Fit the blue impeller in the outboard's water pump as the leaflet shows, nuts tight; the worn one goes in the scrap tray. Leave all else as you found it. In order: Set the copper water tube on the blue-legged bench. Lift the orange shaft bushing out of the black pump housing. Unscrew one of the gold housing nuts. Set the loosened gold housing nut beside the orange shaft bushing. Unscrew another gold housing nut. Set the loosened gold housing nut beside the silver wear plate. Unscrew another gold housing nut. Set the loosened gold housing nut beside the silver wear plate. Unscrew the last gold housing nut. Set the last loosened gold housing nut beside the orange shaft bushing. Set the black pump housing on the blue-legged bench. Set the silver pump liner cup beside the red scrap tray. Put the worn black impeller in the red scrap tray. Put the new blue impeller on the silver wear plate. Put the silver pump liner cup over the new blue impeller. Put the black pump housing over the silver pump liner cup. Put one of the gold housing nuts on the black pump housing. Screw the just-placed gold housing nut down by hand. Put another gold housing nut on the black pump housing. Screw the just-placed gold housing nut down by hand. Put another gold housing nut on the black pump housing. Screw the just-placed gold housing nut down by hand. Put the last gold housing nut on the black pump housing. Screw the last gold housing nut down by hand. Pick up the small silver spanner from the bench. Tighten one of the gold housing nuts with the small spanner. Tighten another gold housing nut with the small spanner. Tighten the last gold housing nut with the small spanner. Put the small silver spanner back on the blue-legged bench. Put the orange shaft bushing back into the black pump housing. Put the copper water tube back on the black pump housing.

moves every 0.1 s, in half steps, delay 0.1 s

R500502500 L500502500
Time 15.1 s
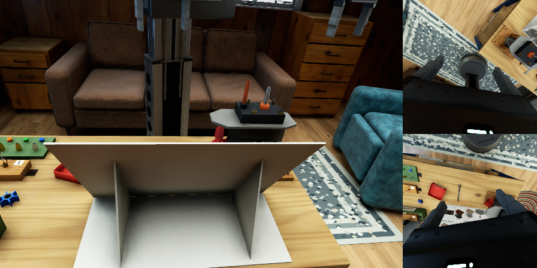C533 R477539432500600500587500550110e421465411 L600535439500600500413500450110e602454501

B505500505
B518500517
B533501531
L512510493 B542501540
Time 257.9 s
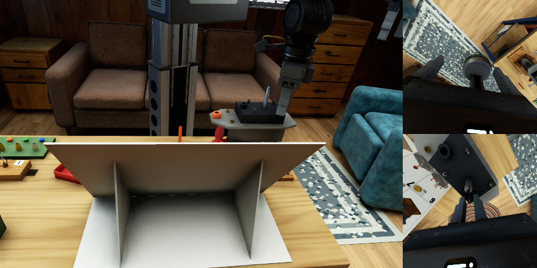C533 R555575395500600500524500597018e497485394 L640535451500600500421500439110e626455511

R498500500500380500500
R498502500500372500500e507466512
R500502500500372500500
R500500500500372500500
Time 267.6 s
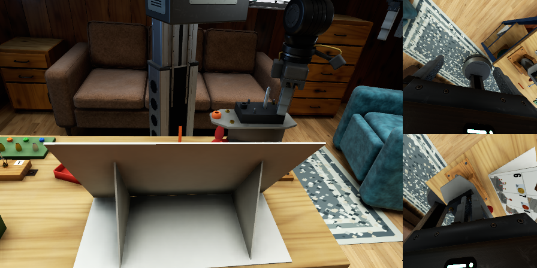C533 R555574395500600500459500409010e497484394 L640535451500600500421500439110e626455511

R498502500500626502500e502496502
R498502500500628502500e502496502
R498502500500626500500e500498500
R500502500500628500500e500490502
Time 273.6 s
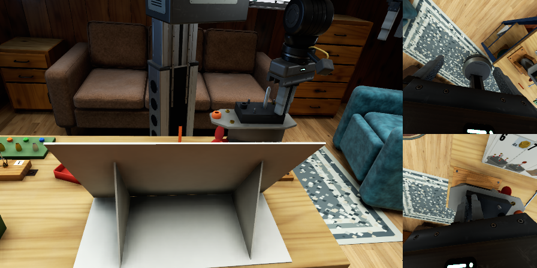C533 R555575395500600500407500463010e497484394 L640535451500600500421500439110e626455511

R498502502500626500500e500498500
R498502502500626500500e502496502
R498502502502626500500e500490502
R498502502502626500500
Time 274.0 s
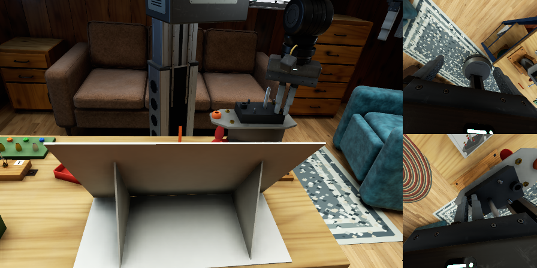C533 R554575395500600500412500547010e497484394 L640535451500600500421500439110e626455511

R500502502500628500500e502496502
R500502502500626500500e502496502
R500502502500626500500e500490502
R500502500502628500500e496498498
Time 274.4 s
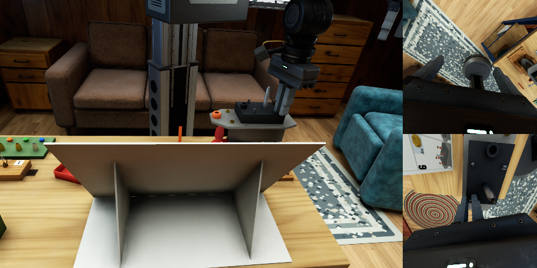C533 R554575395500600500479500598010e497485394 L640535451500600500421500439110e626455511

R500502500502620500510e498494500
R500502500500578500508
R500502500500532500500
hold
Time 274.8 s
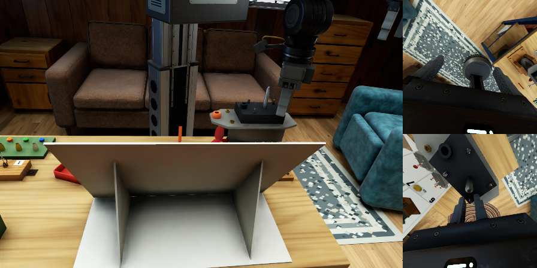C533 R555575395500600500535500594018e497485394 L640535451500600500421500439110e626455511

R500502500500492500500
R500502500500452500500e502478506
R500502500500406500500
R498500500500380500500
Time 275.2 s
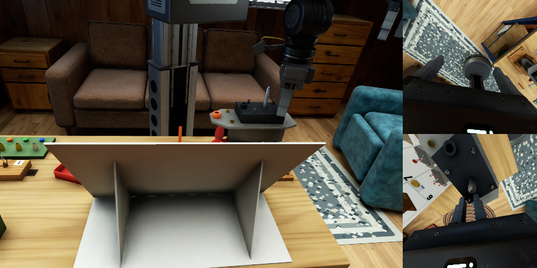C533 R555575395500600500515500599018e498484394 L640535451500600500421500439110e626455511

R498502502500374500500e505466512
R500502500500372500500
R500502500500372500500
R500500500500372500500
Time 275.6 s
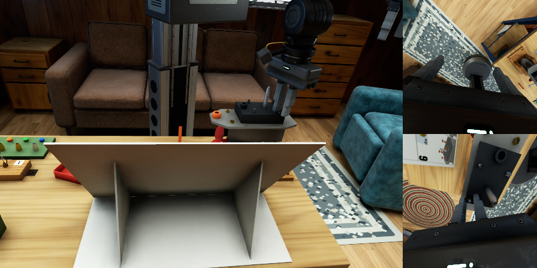C533 R554575395500600500427500569018e500477397 L640535451500600500421500439110e626455511

R500502500500372500500e500482506
R500502500500374500500e496492500
R500502500500374500500e496498498
R500502500500372500500e498494500
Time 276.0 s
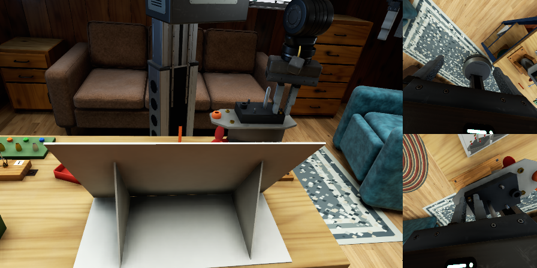C533 R554575395500600500400500499018e500476398 L640535451500600500421500439110e626455511

R500502500500372500500e498496500
R500502500500374500500e498494500
R500502500500372500500e496492500
R500500500500374500500e496492500
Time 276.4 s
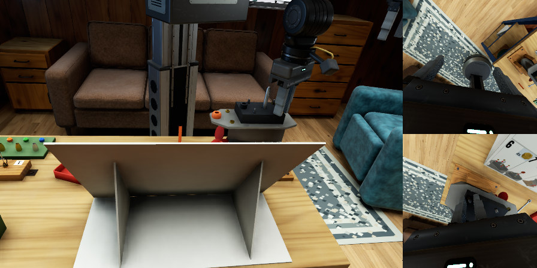C533 R554575395500600500445500416018e500476398 L640535451500600500421500439110e626455511

R500502500500374500500e498496500
R500502500500372500500e498496500
R500502500500372500500e498494500
R500502500502372500500e498490502
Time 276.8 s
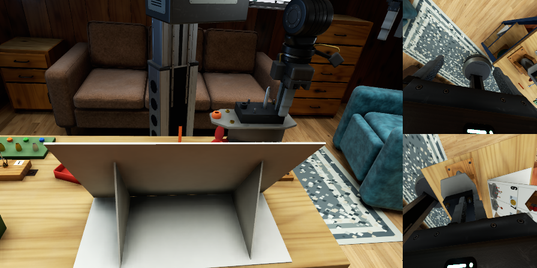C533 R554575395500600499529499404018e500476398 L640535451500600500421500439110e626455511

R500500500500372500500e498494500
R500502500500372500500e498496500
R498502500500374500500e498496500
R500502500500374500500
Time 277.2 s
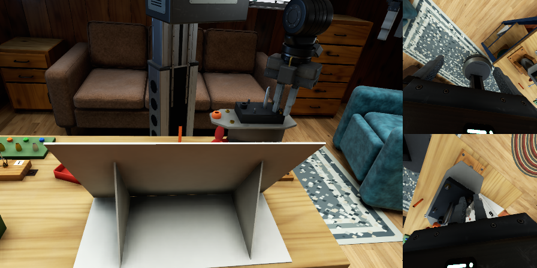C533 R554575395500600500587500452018e500475398 L640535451500600500421500439110e626455511

R500502500500382500483
R500502502500422500500
R498502502500468500500
hold
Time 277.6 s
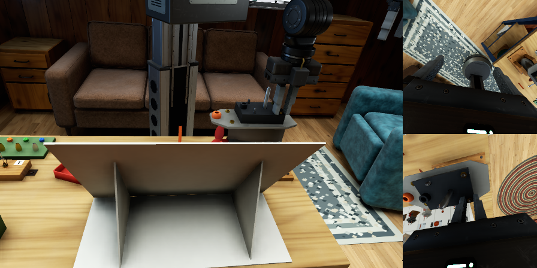C533 R555575395500600500599500515011e501473399 L640535451500600500421500439110e626455511

hold
R500502498
R500502498500508500500
R500502498500546500500
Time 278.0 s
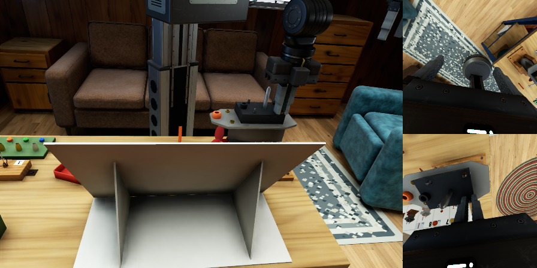C533 R555575395500600500599500516010e501473399 L640535451500600500421500439110e626455511

R500502498500590500500
R500502498500618500500
R500502498500624500500
R498502498500624500500
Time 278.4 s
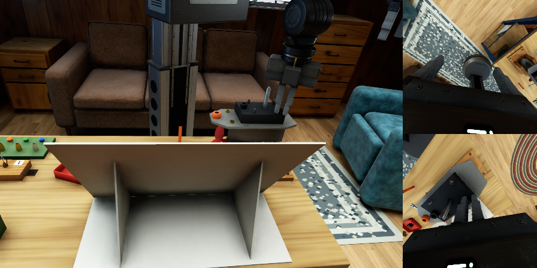C533 R555575395500600500590500456010e500476397 L640535451500600500421500439110e626455511

R498502498500624500500
R498502500500624500500
R498502500500624500500
R498502500500624500500
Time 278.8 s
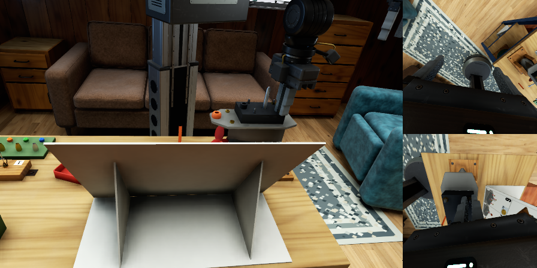C533 R555575395500600500516500401010e498483394 L640535451500600500421500439110e626455511

R498502500500624500500e498502498
R498502500500624502500e502496502
R498502500500624502500e502488504
R498502502500626502500
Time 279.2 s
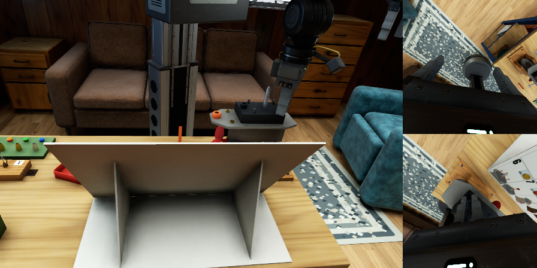C533 R555575395500600500436500423010e497485394 L640535451500600500421500439110e626455511

R498502502500624500500e500490502
R498502502500624500500
R498502502500622500500e500490502
R498502502500624500500e500490502
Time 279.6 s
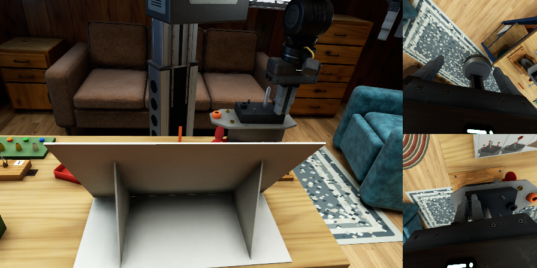C533 R555575395500600500400500498010e497485394 L640535451500600500421500439110e626455511

R498502502500624502500e504492504
R498502502500624502500e500500500
R500502502500624500500e496498498
R500502502500624500500e498496500
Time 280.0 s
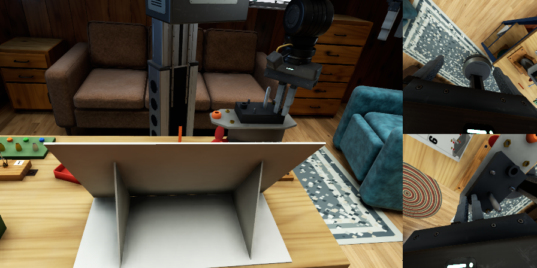C533 R554575395500600500433500574010e497485394 L640535451500600500421500439110e626455511

R500502502500616500500e498494500
R500502502500578500500
hold
R500502500502508500500
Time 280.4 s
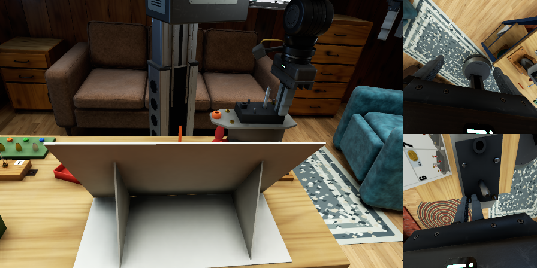C533 R554575395500600500481500598010e498485394 L640535451500600500421500439110e626455511

hold
hold
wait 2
R500502500500500500510
R500502500500500500508
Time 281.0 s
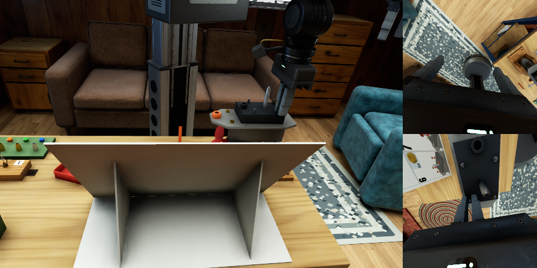C533 R554575395500600500482500598010e497485394 L640535451500600500421500439110e626455511

hold
hold
R498490500500498500500
R498458500500494500500e492452507
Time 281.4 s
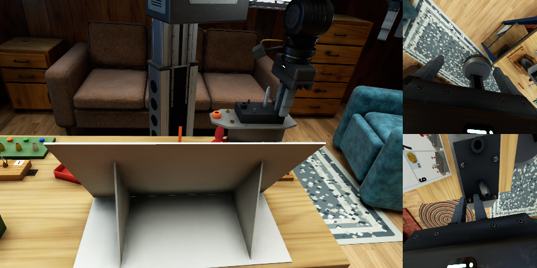C533 R554574395500600500481500598018e497485394 L640535451500600500421500439110e626455511

R492426501500476500500e485420511
R480410500500440500500e473404512
R468420496500408500500e463412509
R461452493500388500500e460442501
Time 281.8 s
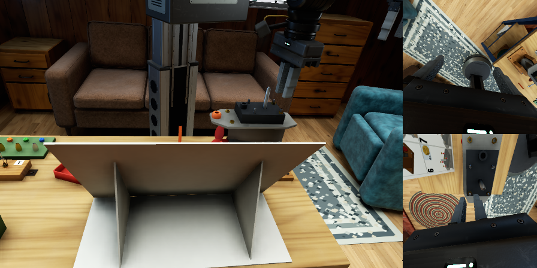C533 R552560395500600500456500590018e495473395 L640535451500600500421500439110e626455511

R459484493500380500500
R459506491500378500500
R459516491500378500500
R458522495500376500500
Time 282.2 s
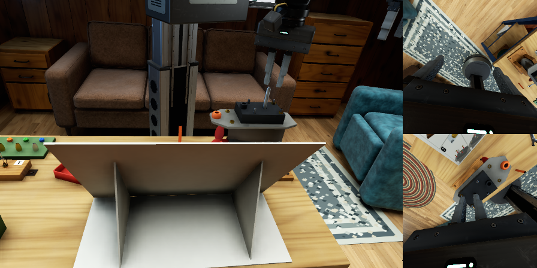C533 R543557393500600500402500519018e486465394 L640535451500600500421500439110e626455511

R458522495500376500500
R460524495500376500500
R459526493500376500500e467504487
R459526493500378500500e464516481
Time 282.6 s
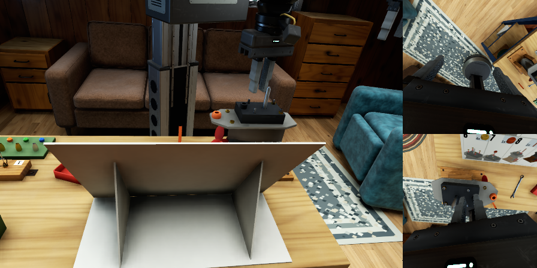C533 R536561393500600500415500447018e481464393 L640535451500600500421500439110e626455511

R459530493500376500500e462522479
R459538493500378500500e464528479
R461550495500390500500e470534480
R474560496500420500500e483536483
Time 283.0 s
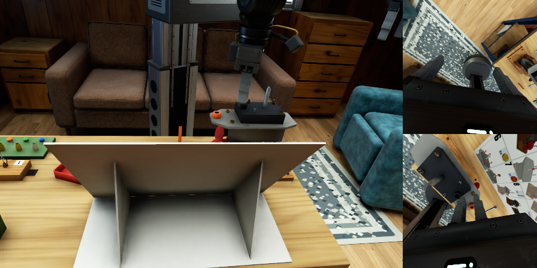C533 R527569391500600500490500400018e473470388 L640535451500600500421500439110e626455511

R484558499500452500500
R494536500500478500500
hold
hold
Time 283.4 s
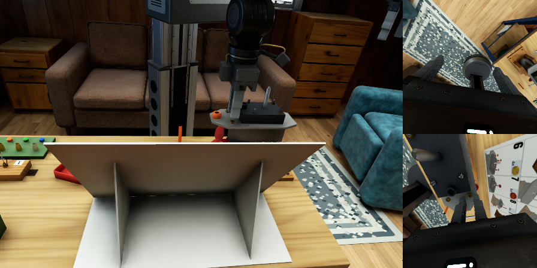C533 R525576391500600500513500401018e473475386 L640535451500600500421500439110e626455511

hold
hold
R500514498500506500500
R500526498500512500500
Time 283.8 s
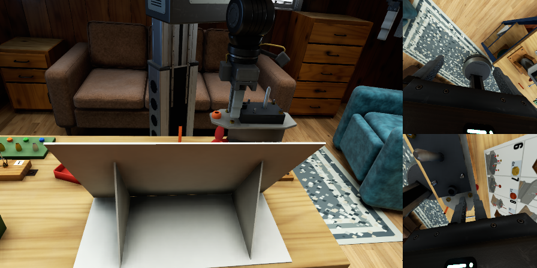C533 R525577391500600500511500401018e473476386 L640535451500600500421500439110e626455511

R500532500500510500500
R500528500500506500500
hold
hold
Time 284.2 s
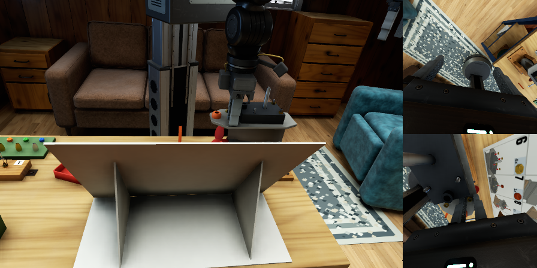C533 R525582391500600500506500400018e474479386 L640535451500600500421500439110e626455511

hold
R500502502500500500483
hold
hold
hold
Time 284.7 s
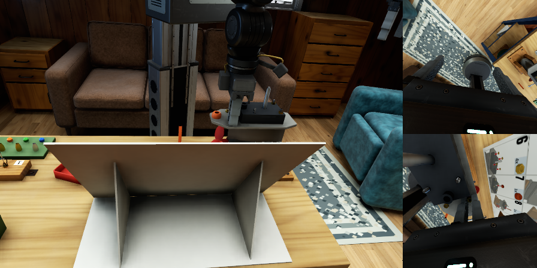C533 R525582391500600500506500400010e474479386 L640535451500600500421500439110e626455511

hold
hold
R500472500500496500500
R506444502500486500500
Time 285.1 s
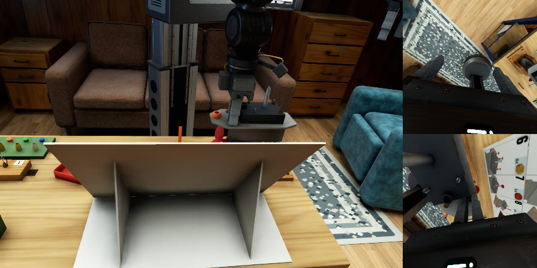C533 R525580391500600500507500400010e473478386 L640535451500600500421500439110e626455511

R522430504500454500500
R539438509500418500500
R551460510500398500500
R553486510500398500500e546484521
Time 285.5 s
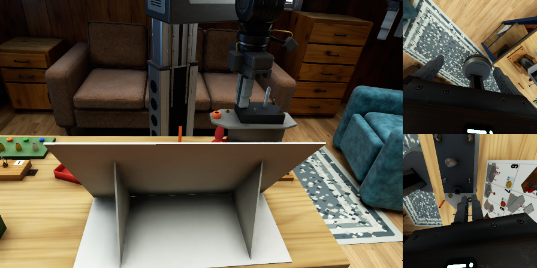C533 R531568392500600500551500414010e477469389 L640535451500600500421500439110e626455511

R543512507500416500500e541504513
R526526504500442500500
R512522501500470500500
hold
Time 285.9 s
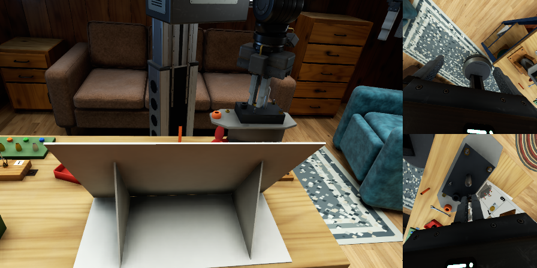C533 R538571393500600500583500445010e484471391 L640535451500600500421500439110e626455511

hold
hold
hold
R500506500
R500510500
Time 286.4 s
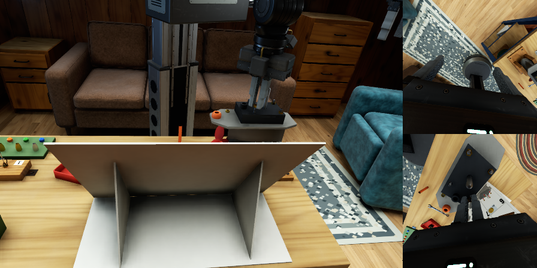C533 R538571393500600500583500445010e484471391 L640535451500600500421500439110e626455511

R500514500
R500514500
R500514502
R500512502
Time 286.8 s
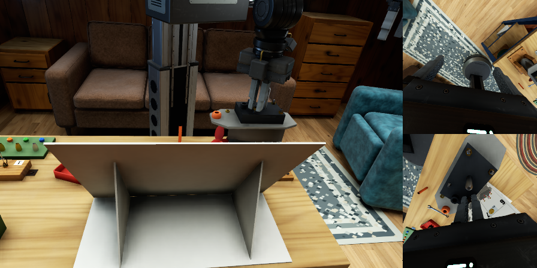C533 R538573393500600500583500445010e485473391 L640535451500600500421500439110e626455511

R500508500
hold
hold
R500504500500544500500
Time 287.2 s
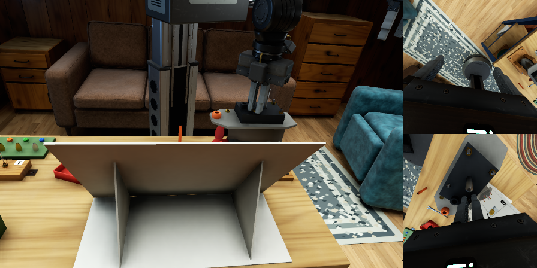C533 R538574393500600500583500445010e485473391 L640535451500600500421500439110e626455511

R500504500500590500500
R500504500500618500500
R500504500500620500500
R500504500498620500500
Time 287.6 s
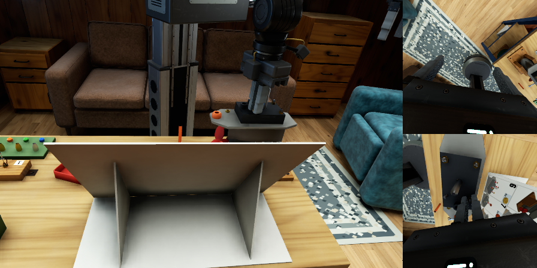C533 R538574393500600500539500408010e484476390 L640535451500600500421500439110e626455511

R500504500500620500500e494514494
R500504500500620500500
R500504500500620500500
R500504500498618500500
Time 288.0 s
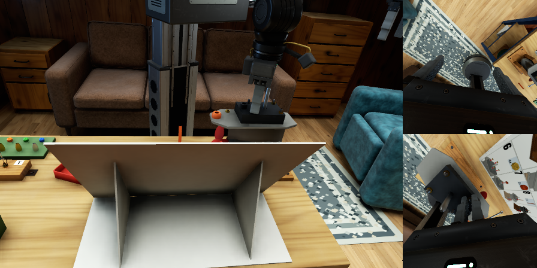C533 R538574393500600500451500413010e482481388 L640535451500600500421500439110e626455511

R500504500500620500500e498504498
R500504500500620500500e498494500
R500504500500620500500
R500504500500618500500e502496502
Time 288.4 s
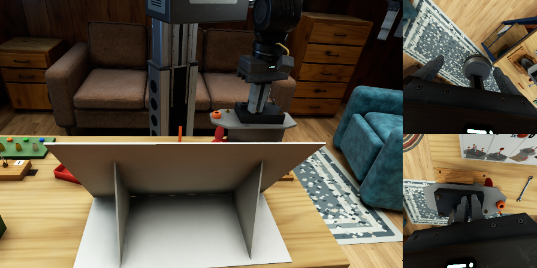C533 R538574393500600500403500477010e482483387 L640535451500600500421500439110e626455511

R500504500500618500500e500492502
R500504500500618500500e498496500
R500504500500620500500e498496500
R500504500500620500500
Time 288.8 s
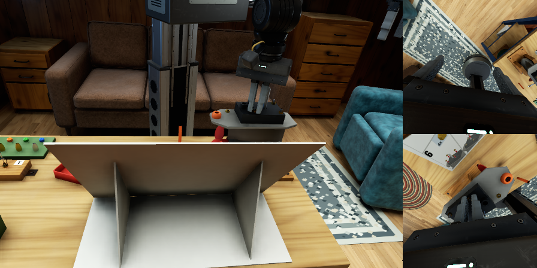C533 R538574393500600500417500555010e482483387 L640535451500600500421500439110e626455511

R500504502500620500500e500492502
R500504502500620500500e500490502
R500504502500620500500
R500504502500620500500e500498500
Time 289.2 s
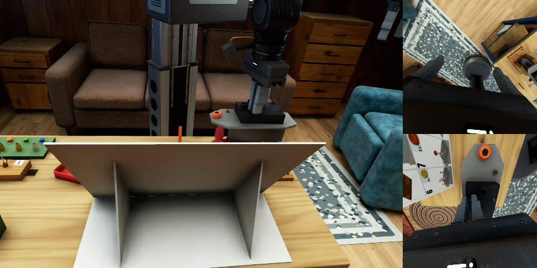C533 R538574393500600500484500599010e482483387 L640535451500600500421500439110e626455511

R500504502502618500500e498494500
R500504502502620500500
R500504502500612500510
R500504502500574500508
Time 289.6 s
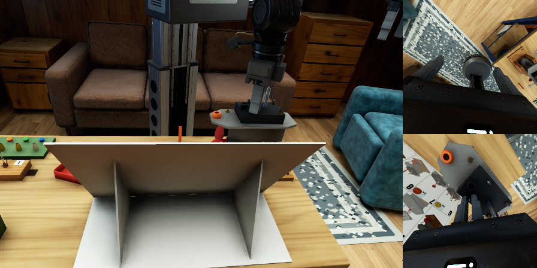C533 R538574393500600500552500586010e482483387 L640535451500600500421500439110e626455511

R500504500500532500500
hold
R500502500500492500500e500490502
R500502500500450500500e500480504
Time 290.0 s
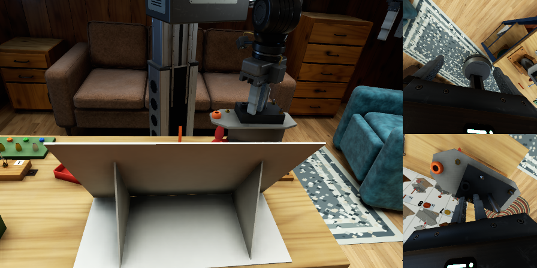C533 R538574393500600500569500572018e481485387 L640535451500600500421500439110e626455511

R500502500500406500500
R500500500500380500500
R500500500500374500500e505470508
R500502500500372500500
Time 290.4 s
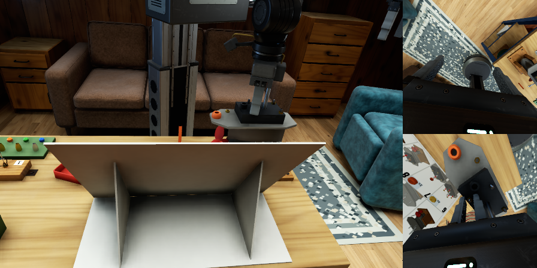C533 R538574393500600500504500600018e482481388 L640535451500600500421500439110e626455511

R500502500500372500500
R500502502502374500500e507472510
R500500500500374500500
R500500500500374500500
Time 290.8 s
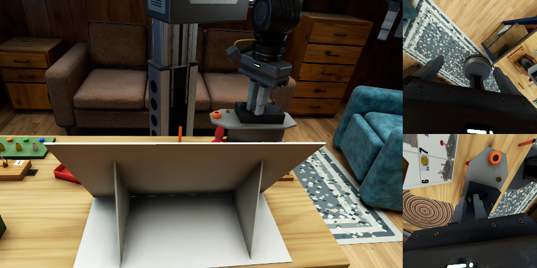C533 R538574393500600500433500574018e483478389 L640535451500600500421500439110e626455511

R500502500500374500500
R500502500500374500500e502484506
R498502500500374500500
R500500500500372500500e496494500
